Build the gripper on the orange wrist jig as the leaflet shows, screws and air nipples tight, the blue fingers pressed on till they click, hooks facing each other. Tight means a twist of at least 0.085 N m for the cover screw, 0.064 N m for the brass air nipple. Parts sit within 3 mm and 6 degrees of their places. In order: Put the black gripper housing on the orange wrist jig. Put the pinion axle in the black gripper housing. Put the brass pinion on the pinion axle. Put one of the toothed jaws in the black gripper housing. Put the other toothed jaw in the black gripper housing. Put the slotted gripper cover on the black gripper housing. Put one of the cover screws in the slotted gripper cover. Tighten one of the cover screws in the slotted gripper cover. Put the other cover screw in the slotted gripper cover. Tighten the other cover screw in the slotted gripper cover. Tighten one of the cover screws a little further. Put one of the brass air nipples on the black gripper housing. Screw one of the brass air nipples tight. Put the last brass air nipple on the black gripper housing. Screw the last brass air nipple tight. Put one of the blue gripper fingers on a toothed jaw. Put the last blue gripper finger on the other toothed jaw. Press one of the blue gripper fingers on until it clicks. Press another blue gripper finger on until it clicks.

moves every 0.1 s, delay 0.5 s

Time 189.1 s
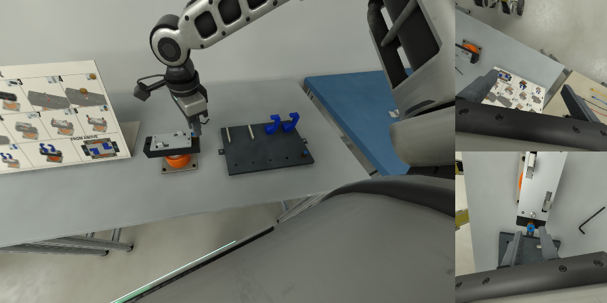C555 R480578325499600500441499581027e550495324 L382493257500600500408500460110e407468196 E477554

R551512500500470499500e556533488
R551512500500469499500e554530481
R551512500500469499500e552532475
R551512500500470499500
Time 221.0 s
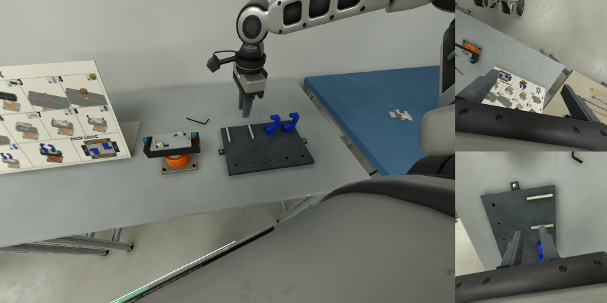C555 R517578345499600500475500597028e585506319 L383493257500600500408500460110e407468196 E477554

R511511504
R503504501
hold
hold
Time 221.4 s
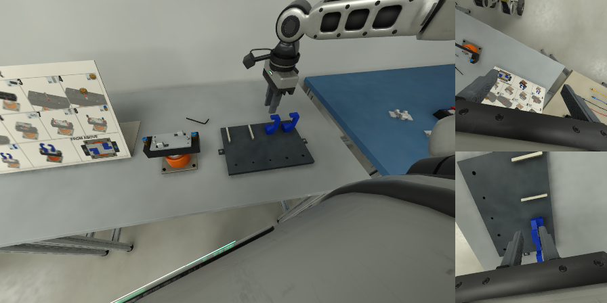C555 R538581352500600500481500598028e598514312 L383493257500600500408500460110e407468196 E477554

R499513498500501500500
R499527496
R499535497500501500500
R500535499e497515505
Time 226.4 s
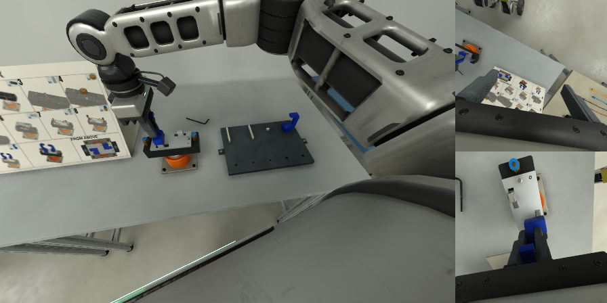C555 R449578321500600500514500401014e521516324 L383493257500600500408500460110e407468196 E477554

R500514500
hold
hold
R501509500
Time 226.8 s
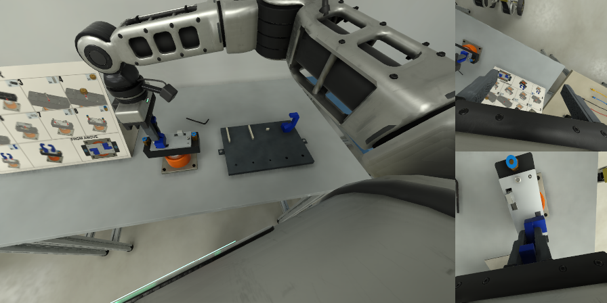C555 R449581321500600500514500401014e520518324 L383493257500600500408500460110e406468196 E477554

R501505500
R501501500
R500498500
R500497500
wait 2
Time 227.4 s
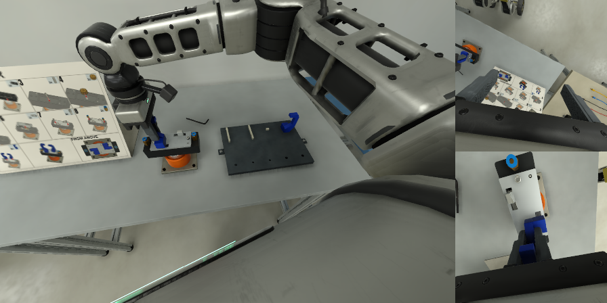C555 R449581321500600500514500401014e521518324 L382493257500600500408500460110e407468196 E477554

R500499501
R500500502
R500502501
R500503501
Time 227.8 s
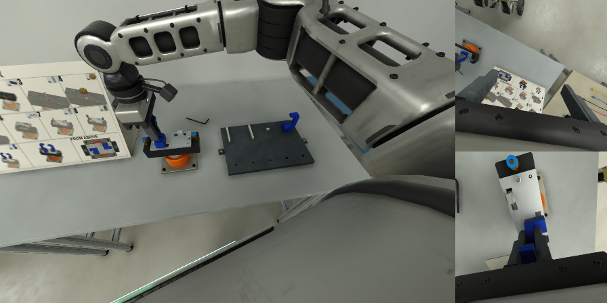C555 R449581321500600500514500401014e521517324 L383493257500600500408500460110e407467196 E477554

hold
R500502500
hold
hold
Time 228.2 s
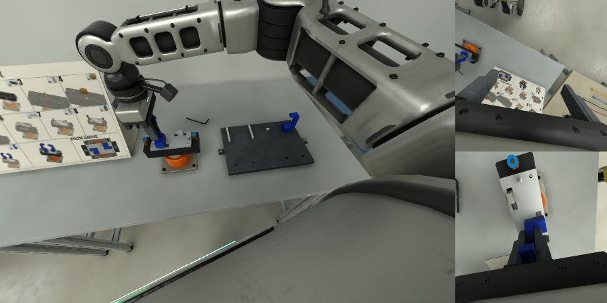C555 R449581321500600500514500401014e521518324 L383493257500600500408500460110e407468196 E477554

R500502500500500500514
hold
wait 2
R500494500e500493499
R500481500e500486498
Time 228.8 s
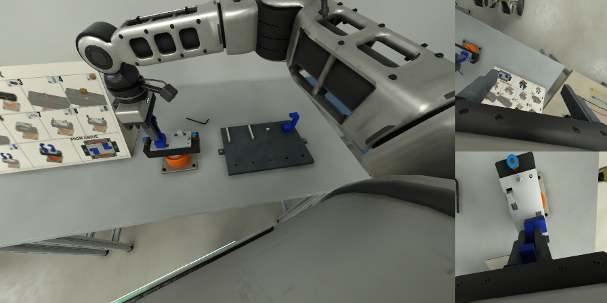C555 R449581321500600500514500401028e521518324 L383493257500600500408500460110e407468196 E477554

R500466500
R500459500
R509460503
R523467507
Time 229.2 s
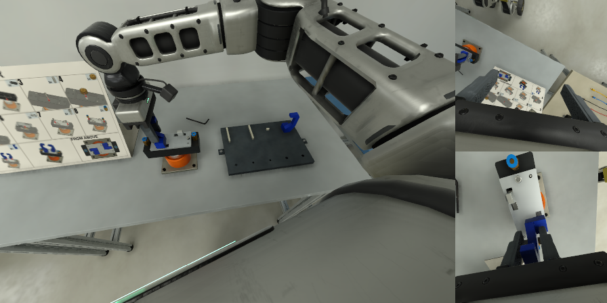C555 R449580321500600500514500401028e521517324 L383493257500600500408500460110e407468196 E477554

R537479511e536486508
R546494514
R551505515
R552510515
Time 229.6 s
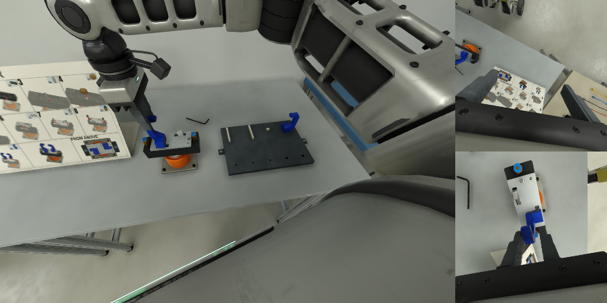C555 R451565321500600500514500401028e523509323 L383493257500600500408500460110e407468196 E477554

R552511515
R552511515e548507500
R552511515500499499500e548506496
R551510515e547508493
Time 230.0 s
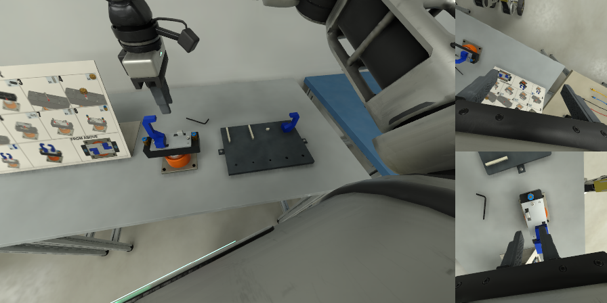C555 R469560327499600500514500401028e541507327 L383493257500600500408500460110e407468196 E477554

R551510515e546510490
R552510515e546509486
R552511515e544509483
R551510515
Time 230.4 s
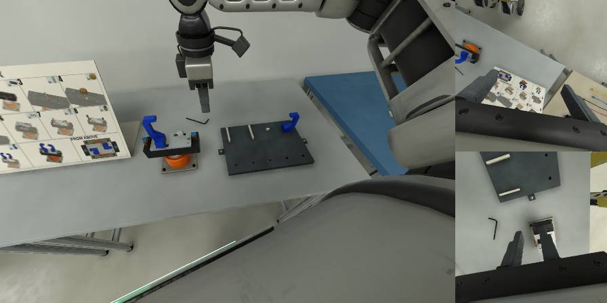C555 R491565334500600500514500401028e563510328 L383493257500600500408500460110e407468196 E477554

R551510516
R552511515
R552511515500499499500
R551510515
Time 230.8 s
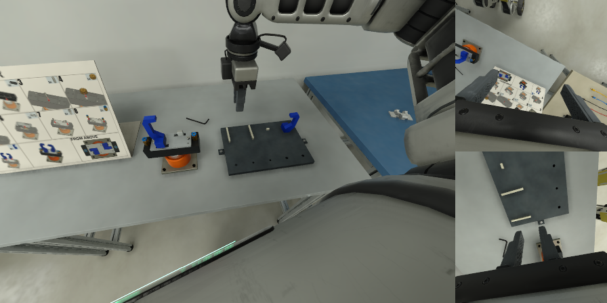C555 R515570341500600500515500401028e583514323 L382493257500600500408500460110e407468196 E477554

R551512515
R550514515500500500500
R543518513
R530520509
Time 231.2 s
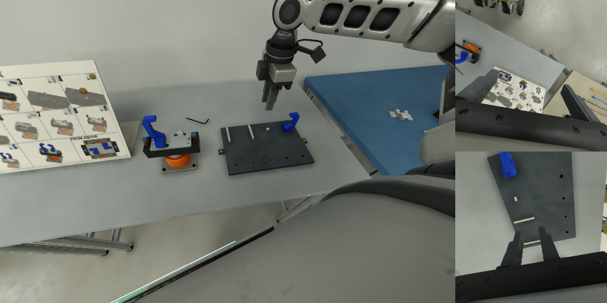C555 R535574347500600500515500401028e598519313 L383493257500600500408500460110e407468196 E477554

R517517505
R506508502
hold
hold
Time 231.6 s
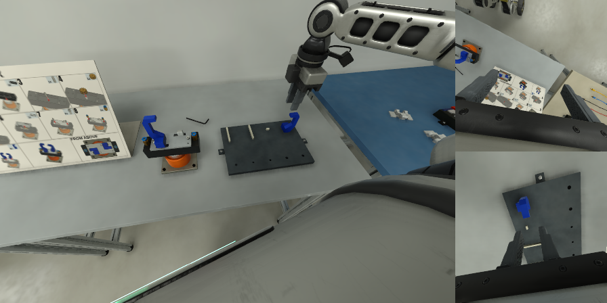C555 R555580354500600500516500401028e608524304 L383493257500600500408500460110e407468196 E477554

hold
hold
hold
hold
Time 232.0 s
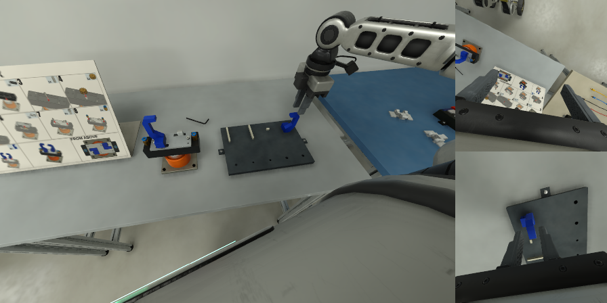C555 R560584355500600500516500401028e609525303 L383493257500600500408500460110e407468196 E477554

R499500501
hold
R500500500
hold
R500502500
R500513500500499500500
R501526500e498500501
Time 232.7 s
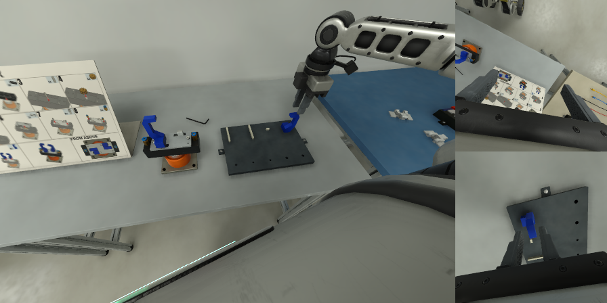C555 R559584355500600500516500401028e609525303 L383493257500600500408500460110e407468196 E477554

R501534500
R500535500
R500533499
R500527500
R500516500
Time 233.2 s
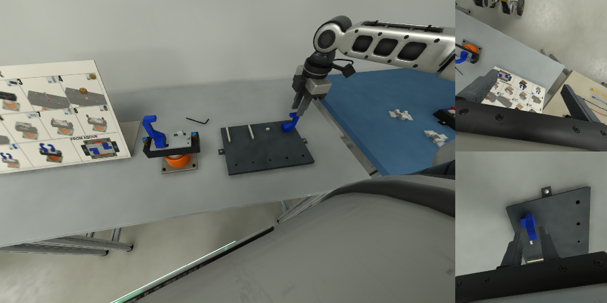C555 R559590355500600500516500401028e609526303 L383493257500600500408500460110e407468196 E477554

R501506500
hold
hold
R500500500500500500472
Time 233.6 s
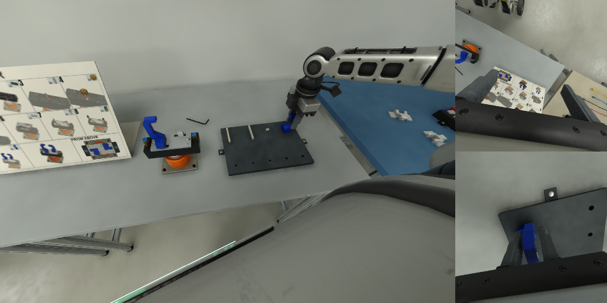C555 R559604355500600500517500401028e607528305 L383494257500600500408500460110e407468196 E477554

hold
hold
hold
R500498500
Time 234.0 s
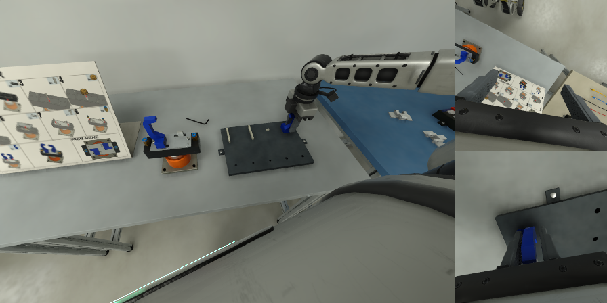C555 R560606355500600500517500401028e607528305 L383494257500600500408500460110e407468196 E477554

R499489500
R497478500
R488470496
R476467492
R464472489
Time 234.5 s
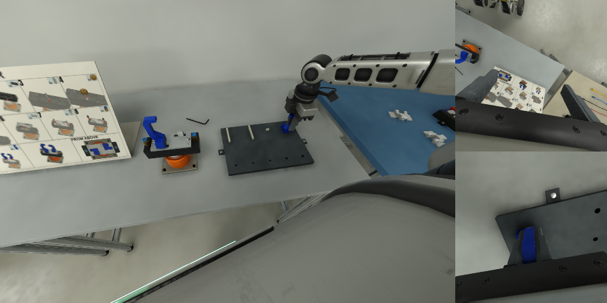C555 R560605355500600500517500401014e607528305 L383494257500600500408500460110e407468196 E477554

R456479486e483490517
R452484484
R451485484
R451487484
